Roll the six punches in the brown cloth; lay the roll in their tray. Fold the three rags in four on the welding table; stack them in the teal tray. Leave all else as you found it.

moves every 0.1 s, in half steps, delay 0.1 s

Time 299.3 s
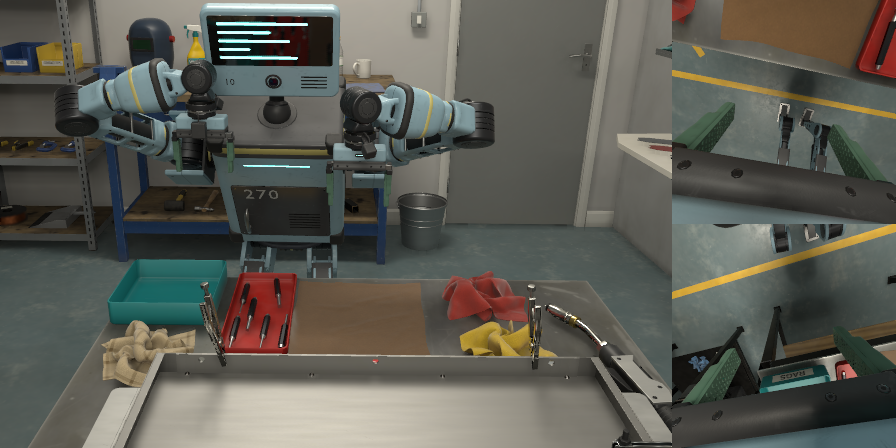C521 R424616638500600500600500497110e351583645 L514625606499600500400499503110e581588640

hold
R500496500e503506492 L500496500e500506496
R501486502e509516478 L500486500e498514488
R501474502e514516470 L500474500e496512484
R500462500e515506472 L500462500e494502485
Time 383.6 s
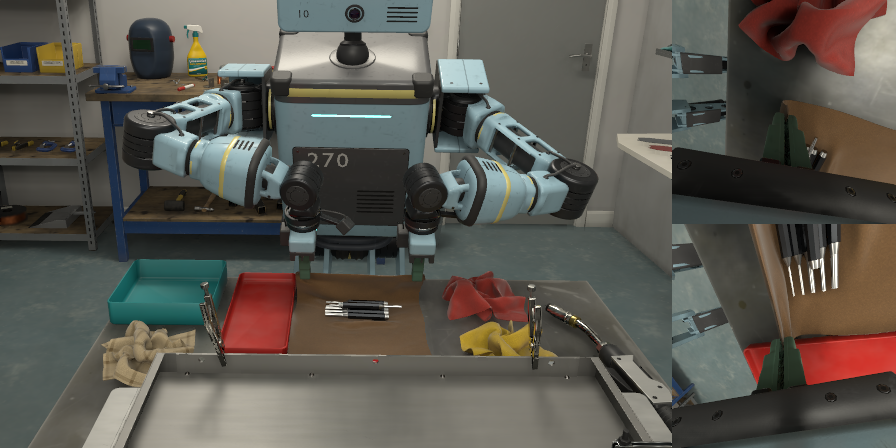C521 R486648564501596529497529404003e413580568 L542649563501596530497530405003e615604572

R498508470521500501500 L500508466522500500500e475486482
R498508470521500501500 L500508469522500500500e473488482
R500510473520500499500 L499508471520500499500e472484481
R499514476520500499500 L501512475518500500500e471490483
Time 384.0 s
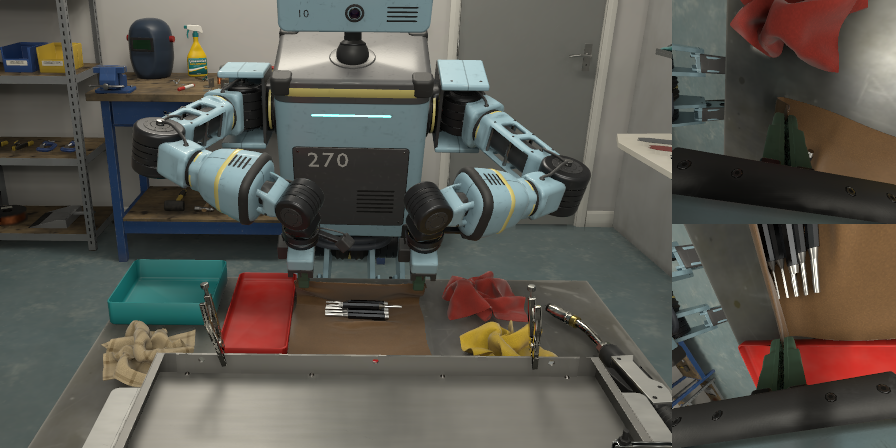C521 R486649558501590544497544410003e418584567 L542650556501589545497545411003e610600568

R498516479518500500500 L500516478518500500500e472494485
R499518480516500501500 L501518479518500500500e469494484
R499520485514500502500 L501518484515500499500e474500489
R499514489510500502500 L501512488511500499500
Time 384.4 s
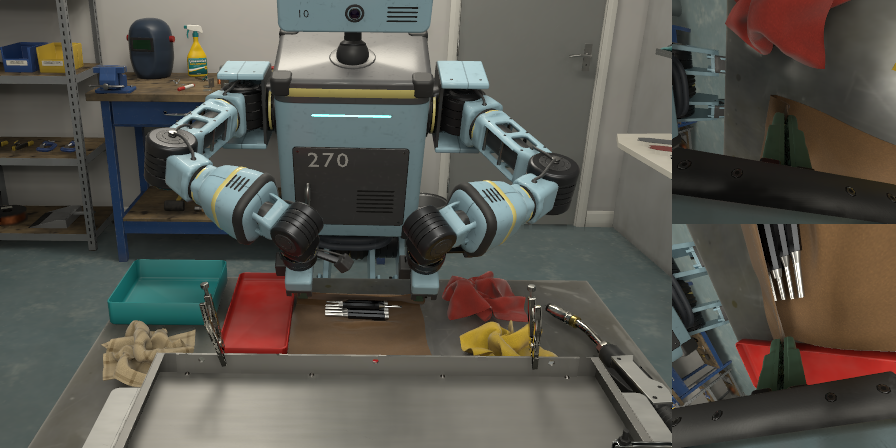C521 R486652553502582556497557418003e424589565 L542653551501582557497557418003e603599565

R500508496504500500500
hold
R498500501500500500500
hold
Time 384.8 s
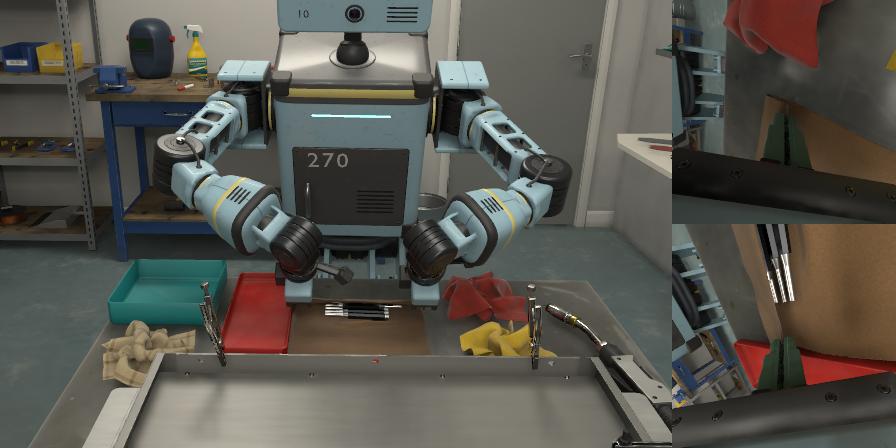C521 R486654551502580560497560420003e427591565 L542655549501580560497560420003e601599564

hold
hold
R500502496503500501500 L501504497504500500500
R499506494507500501500 L501506493506500499500e486494494
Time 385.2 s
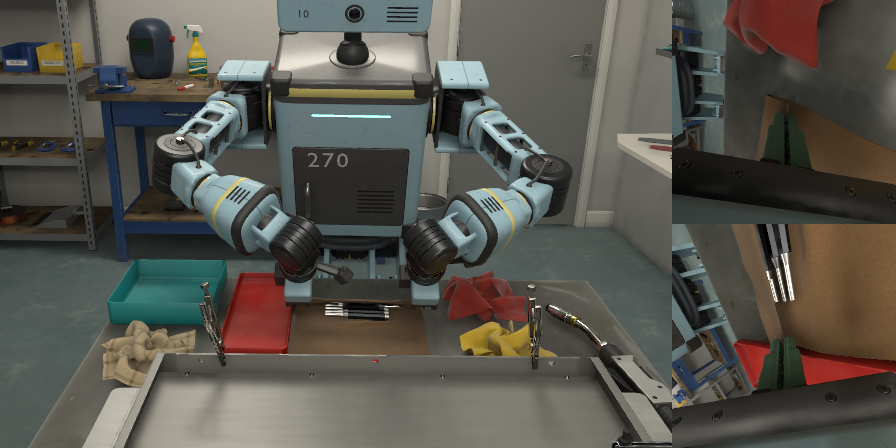C521 R486654551502580561497561420003e427591565 L542655549501580561497561420003e601599564

R499508494507500501500 L501506493506502499500e485490492
R499506494504500500500 L501504493506502499500e486490494
L501504497504500500500
R499500498
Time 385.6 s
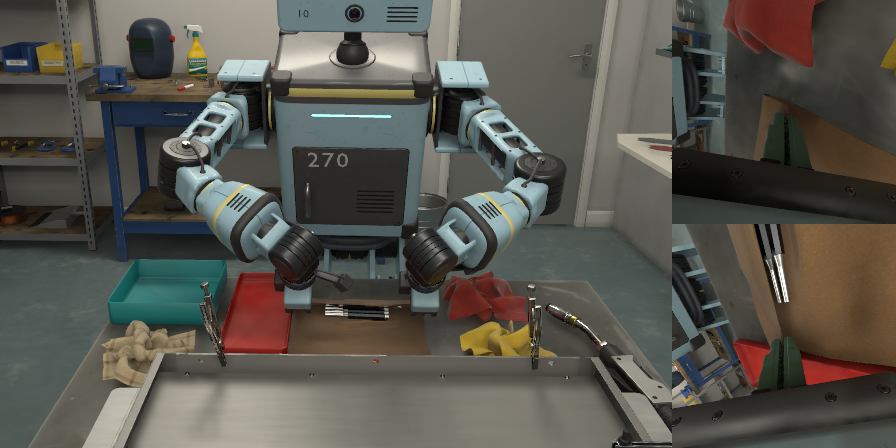C521 R486655550503577564497564423003e430593564 L542656548502576565497565424003e597598563

R499500498501500502500
hold
hold
R498500501500500500519 L500500500500500500520
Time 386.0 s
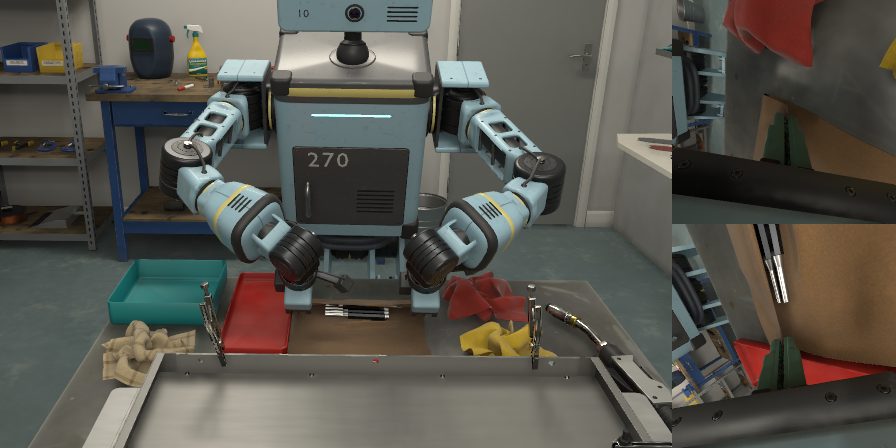C521 R486655550502576564497564424003e430593564 L542656548501577564497564424003e598598563

hold
R500500500
hold
hold
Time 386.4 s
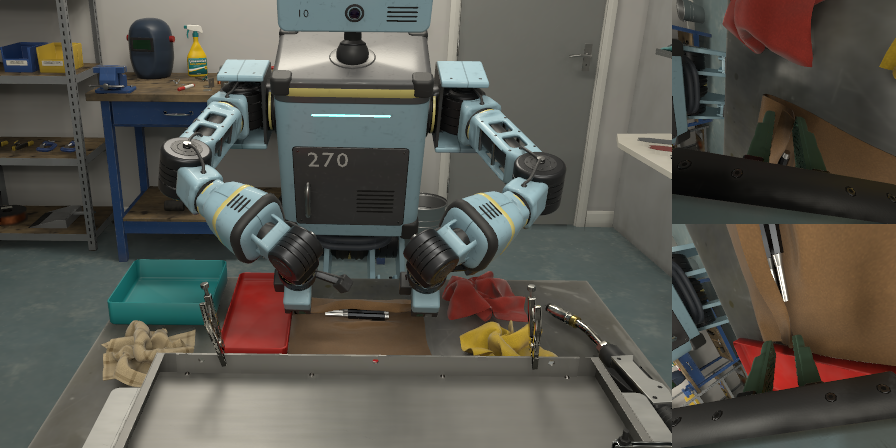C521 R485655550502577564497564424022e430593564 L542656548501577564497564423023e598598563

hold
hold
R500486487 L500488487
R499474471496500500500 L500474470497500499500e486472489
R499470458493500499500 L499470458493500499500e481460485
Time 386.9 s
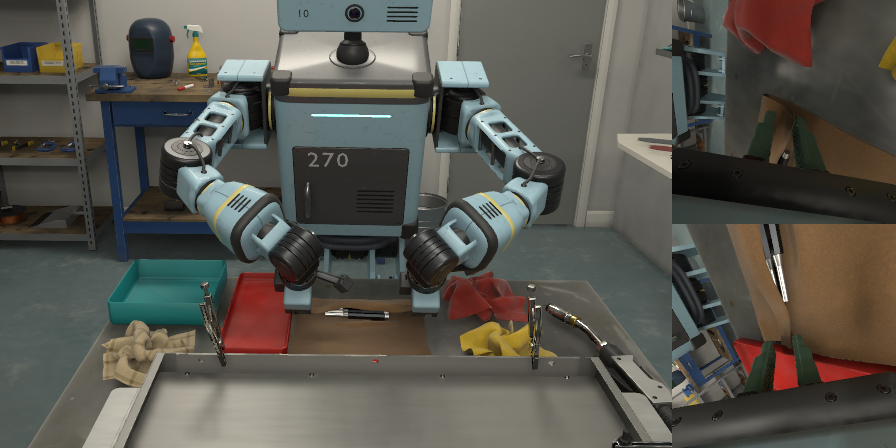C521 R485654549502576564497564424022e431592564 L542655547502576564497564424023e597598562

R498478454491500500500 L498476454491500500500e480468488
R498490449487500500500 L499490451487500500500e480480492
R498498445480498501500 L499500446482500500500
R499508442476498501500 L497508443475500499500
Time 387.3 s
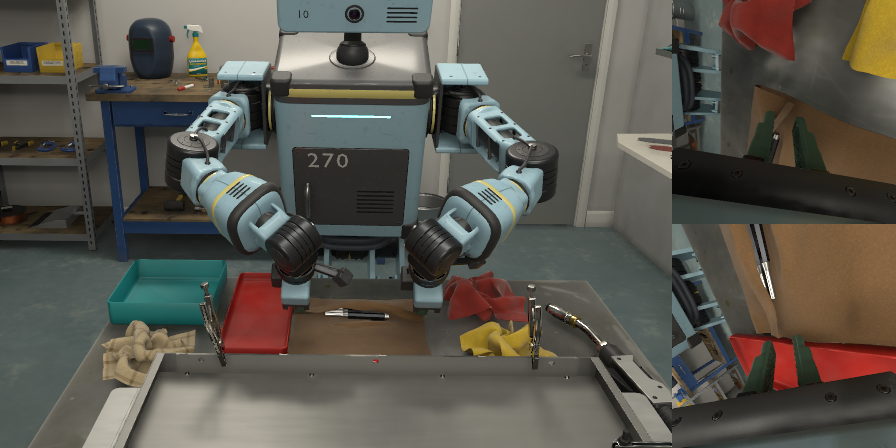C521 R485650539502581559497559419022e434589563 L541650537501581559497559419023e593591560

R499514437471500501503 L498512440469500500503
R499512433464500500500 L498512436464500500500
R501512432462500501500 L497512434462500501503
R500514435462500500500 L496512437462500501500
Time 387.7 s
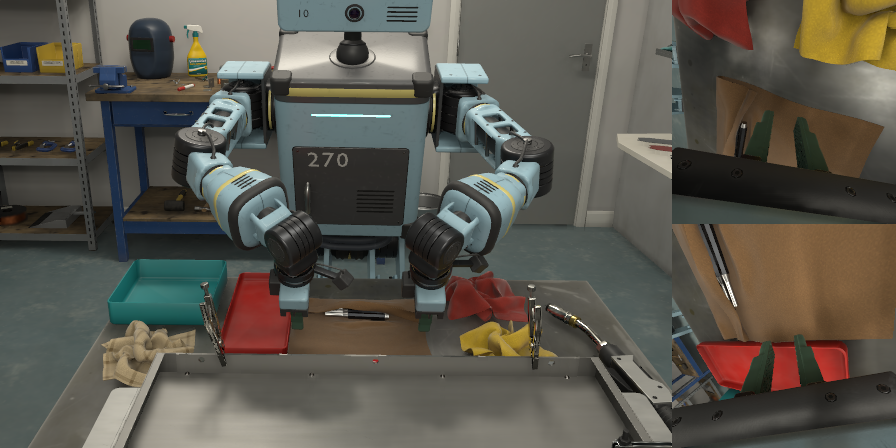C521 R485652526501591541497541409025e437586562 L541653524501591540497540409026e591588559

R501514436462500500500 L498512440462500501500
R499512442464500500500 L498512445464500500500
R501508450469500500503 L498510452469500500500
R500508462476500501500 L500508464476500501503
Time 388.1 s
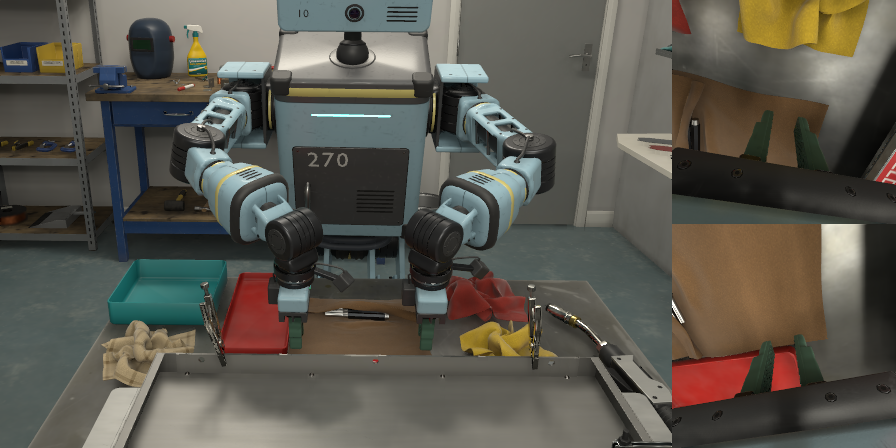C521 R485655512501599514496514401025e437585562 L540655511500599514497514401026e592587559

R500506473482498500500 L498506474480500501500
R503504487488498499500 L499502485
R500500496496500500500
L500500500
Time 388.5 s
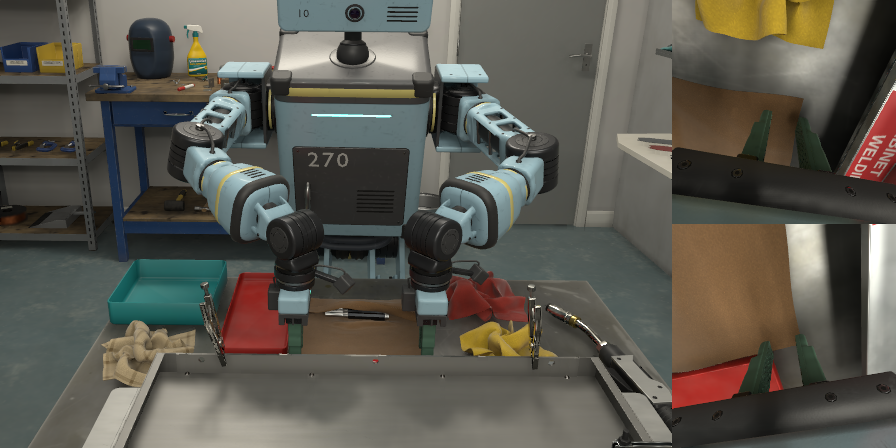C521 R485656506500600500497500400028e436584562 L540656505499600500497500400029e593587559

R500500500
hold
hold
hold
R504490507500498500497
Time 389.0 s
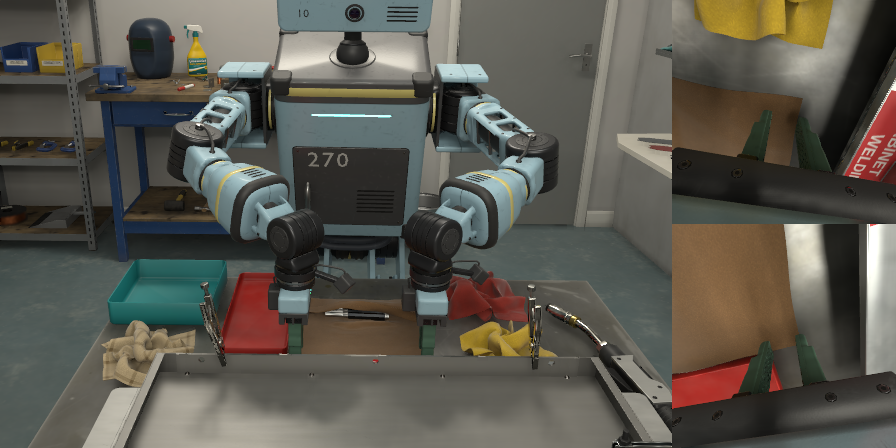C521 R485656506500600500497500400028e436584562 L540656505499600500497500400029e593587560

R510480515500494500500
R516472523500492500495
R521474532500490500491
R526480538500484500500
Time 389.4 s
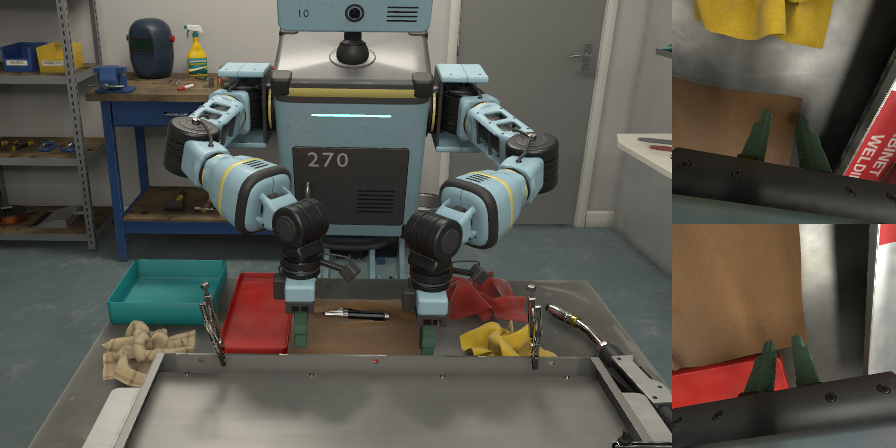C521 R487652510500600500501500400016e434582562 L540656505499600501497500400029e593587560

R534486543500480500496e499484498
R545490553502474499500e508482498
R555490562502468499497
R560490568500466500500
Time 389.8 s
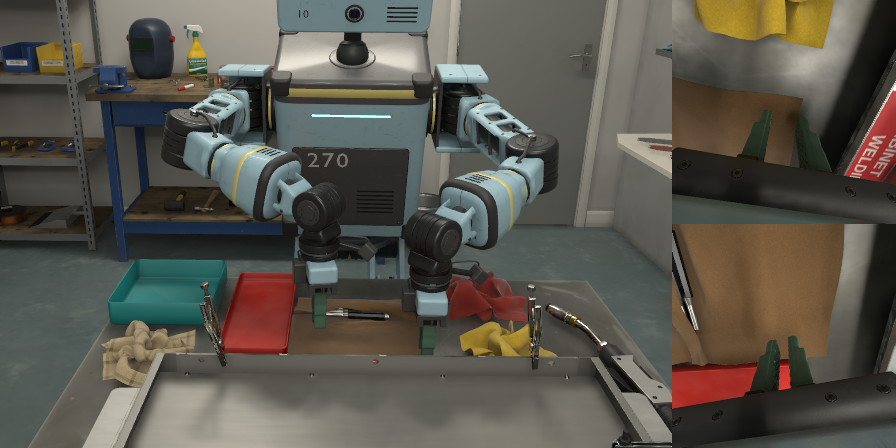C521 R496649520500600500518500402008e434578562 L540656505499600501497500400029e593587559

R564492571501464502500
R566492572501464502500
R567494573502464499492
R561496570502468499500
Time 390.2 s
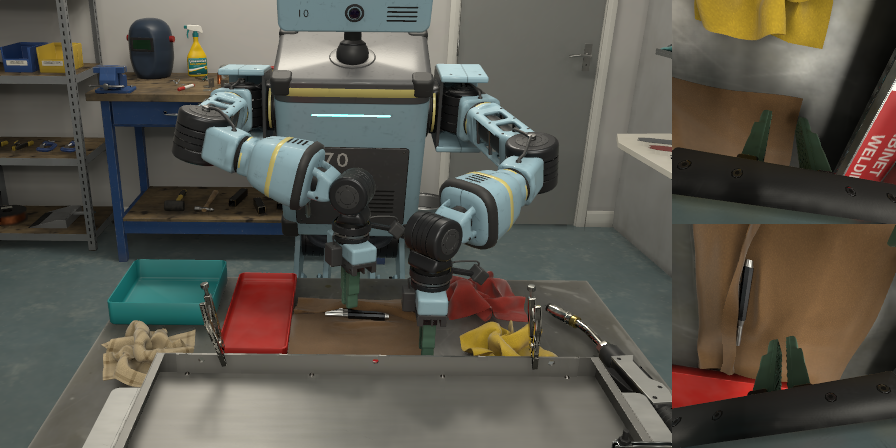C521 R511647537500600500547500412000e441576562 L540657505499600501497501400029e593587559

R554496565502472499500
R546498558500480500500
R536500549500488500500
R527508540
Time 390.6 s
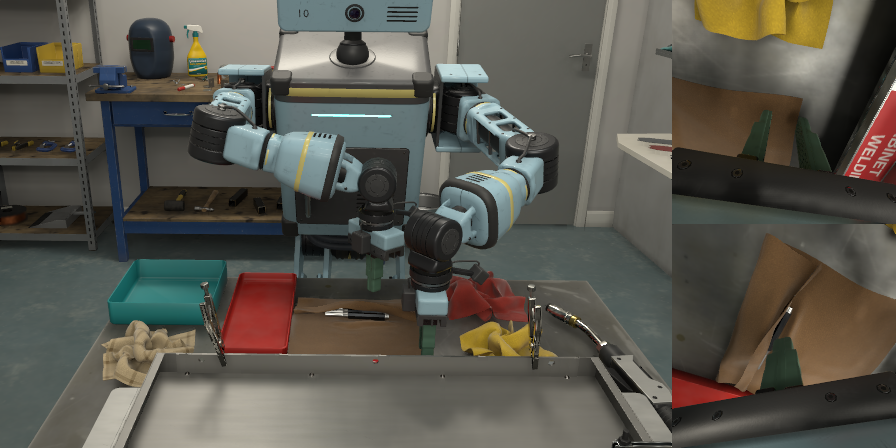C521 R521646548500600500559500419000e447575561 L540656505499600501497500400029e593587559

R522518534
R516524526
R510522520
R506514511
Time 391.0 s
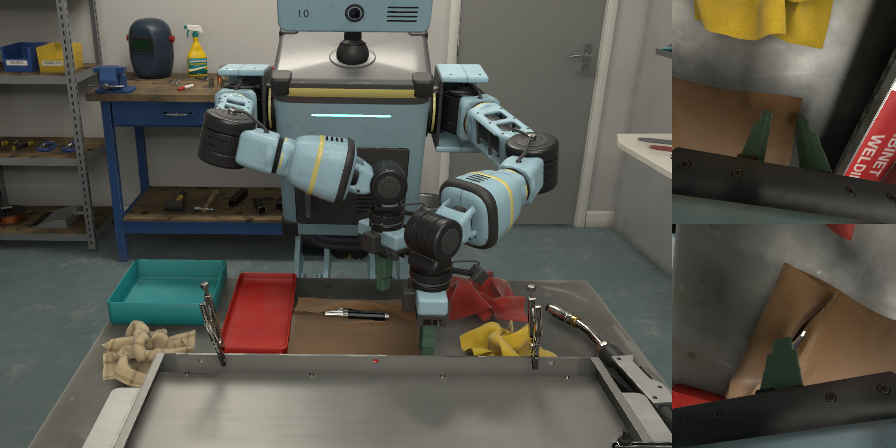C521 R525650555499600500560500420000e451577561 L540656505499600501497500400029e593587559

hold
hold
hold
R516502496500510500500
R533504494500522500500
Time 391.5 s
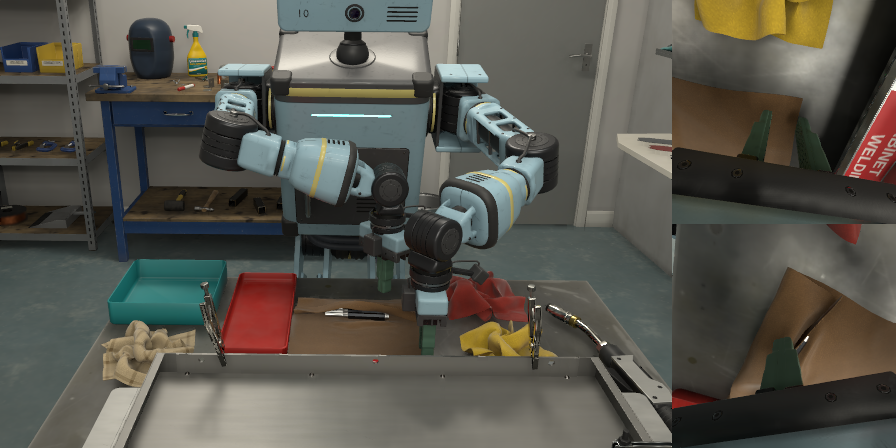C521 R525651556500600500560500420000e452578561 L540656505499600500497500400029e593587560

R547506491500530500500
R551508489499532498500
R546510490499530498500
R536512491500524500500
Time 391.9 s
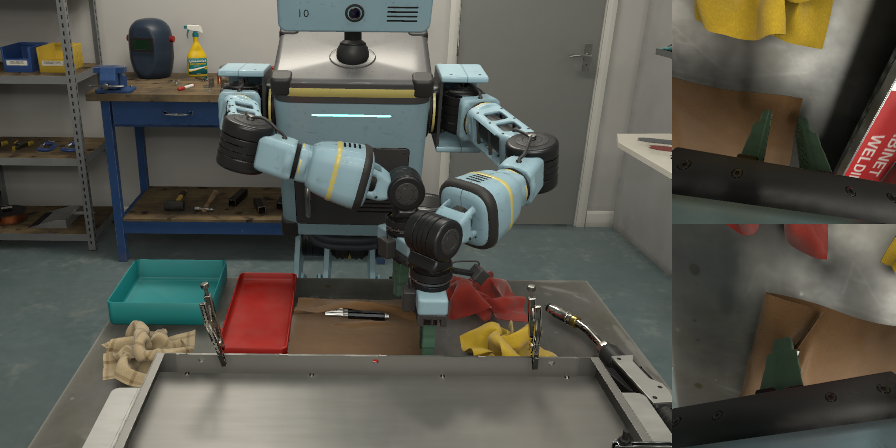C521 R534653554500600500543500410000e460580562 L540656505499600501497501400029e593587560

R523516493
R512520496
R505524497499500498500
R503528496e507508501
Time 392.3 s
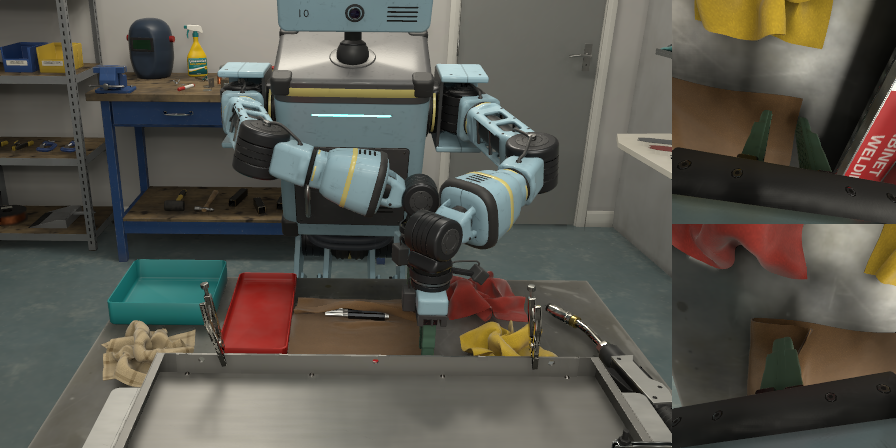C521 R540656552499600501533501406000e467583563 L540656505499600501497500400029e593587559

R502522495e507506501
R502512495
R497504490
R491502482
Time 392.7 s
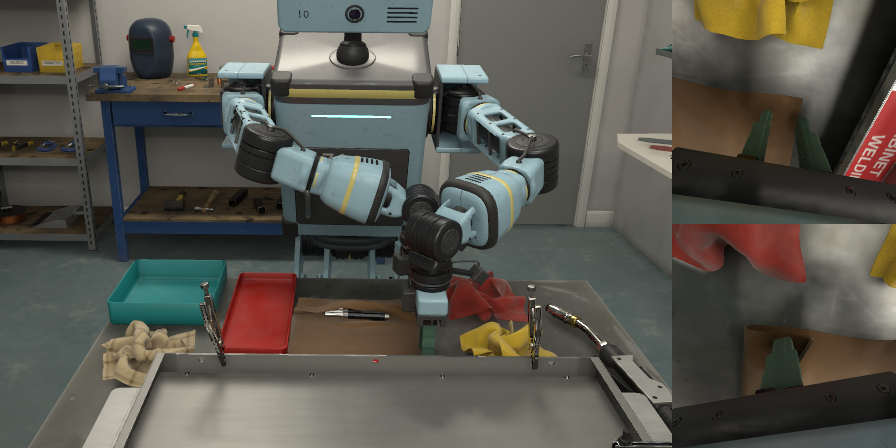C521 R540660551500600500533500406000e468585564 L540656505499600501497500400029e593587559

R485500476
R484500477
R482500482
R483500489
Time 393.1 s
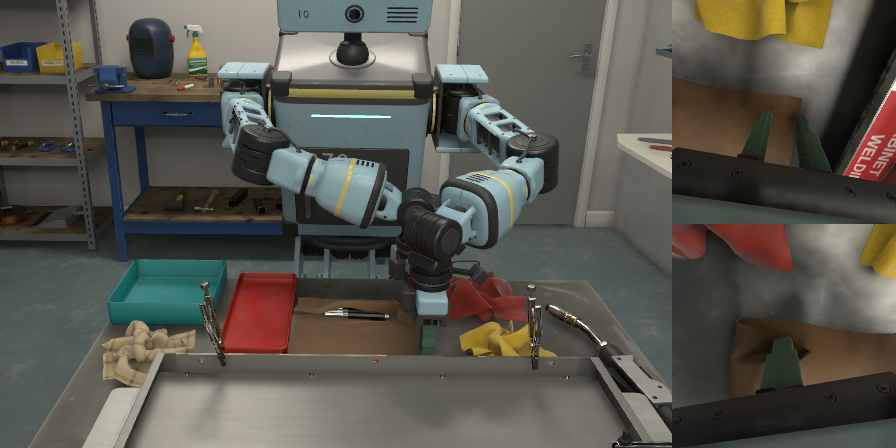C521 R537661546500600500533500406000e465585563 L540656505499600500497500400029e593587559

R482496496
R480494501
R477492503
R476492506
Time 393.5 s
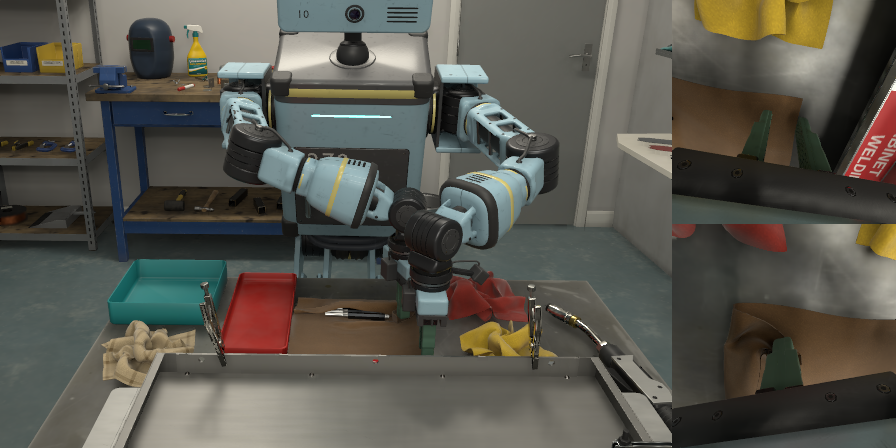C521 R534660546500600500533500406000e462584562 L540656505499600501497500400029e593587559

R473492505
R474494507
R473496505
R472496503
